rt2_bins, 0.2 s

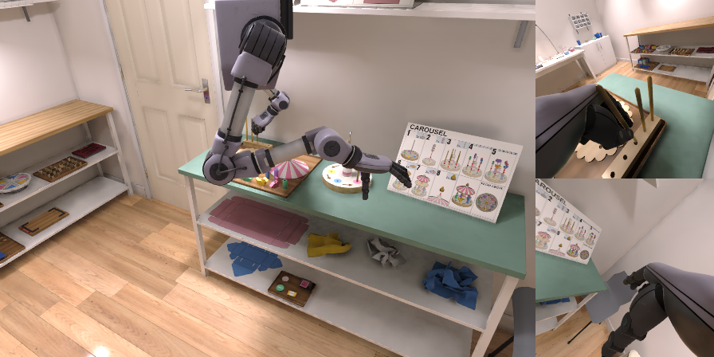R 380 -302 306, 36 -12 -92, 93 13 35, 96, tips 15 -12 123, 26 105 124, 5 106 125, -16 106 122, -40 102 103. L -47 584 99, -19 29 -94, 85 53 -1, 0, tips 15 -38 124, 21 -55 126, 5 -52 125, -11 -40 61, -27 -38 55. Base. Camera 90 -1182 885, -4 85 -52, 100 3 -4

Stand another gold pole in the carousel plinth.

0 128 128 128 128 128 128 0 128 128 128 128 128 128 128 128 128 128 128 128 128 128 128 130 106 141 127 128 155 255 128 127 127 128 129 128 128 128 128 128 128 127 128 128 127 128 128 128
